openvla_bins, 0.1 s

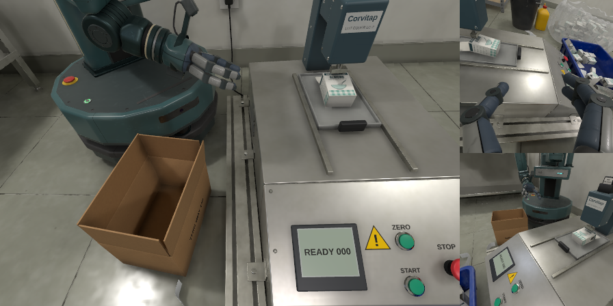R 5 -147 431, 94 33 12, -7 53 -84, 68, tips 0 -43 122, 10 40 123, -10 40 123. Camera 614, -5 -67 -74

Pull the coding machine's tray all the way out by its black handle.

146 129 132 135 123 135 141 128 129 129 128 122 128 128 122 128
